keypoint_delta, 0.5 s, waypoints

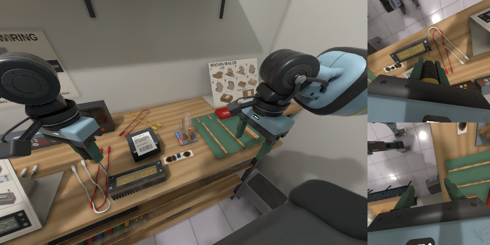R 195 281 243, 0 100 -1, -36 1 93, 75. L -247 277 199, 1 100 0, -97 1 25, 29. Base. Head -21 39. Camera 472, 0 63 78, 100 0 0

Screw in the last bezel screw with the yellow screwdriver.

R500500501500500499499501499 L499502504541500507454501491 B500500500
